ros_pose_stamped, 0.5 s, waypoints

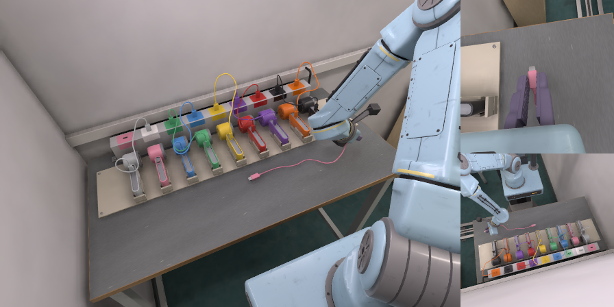R 433 -271 60, 9 -76 -64, -99 -12 -1, 11. Base. Camera 18 260 640, 65 -19 -73, -36 -93 -8
pose: {position: {x: 0.4334, y: -0.2709, z: 0.0601}, orientation: {x: 0.677, y: -0.603, z: 0.318, w: 0.279}}
gripper: {position: 0.0106}
base: {forward: 0.0000, left: 0.0000, turn_left: 0.000}

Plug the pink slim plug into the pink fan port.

pose: {position: {x: 0.3983, y: -0.0868, z: 0.0912}, orientation: {x: 0.561, y: -0.794, z: 0.134, w: 0.189}}
gripper: {position: 0.0000}
